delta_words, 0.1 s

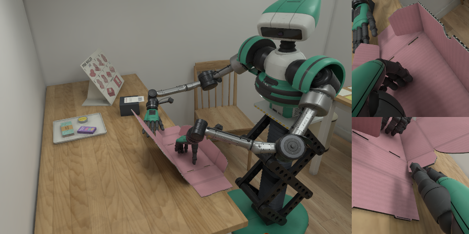R -124 772 1243, 1 95 -30, 3 -30 -95, 30, tips 55 104 74, 26 143 97, 5 154 102, -18 145 97, -40 124 84. L 41 738 1012, -3 100 0, 41 1 -91, 76, tips 15 -1 125, 22 -91 125, 4 -93 125, -13 -93 122, -28 -93 108. Base. Camera 1605, -1 47 88, 100 2 0

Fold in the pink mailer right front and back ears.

R right 33 up 4 away 3 ccw 5 open 1t500500500i501501499m500500500r501499501l500501499 L right 1 down 13 near 1 ccw 1 tipright 1 close 15t504489501i499499501m499505501r500500500l500499499 B500500500
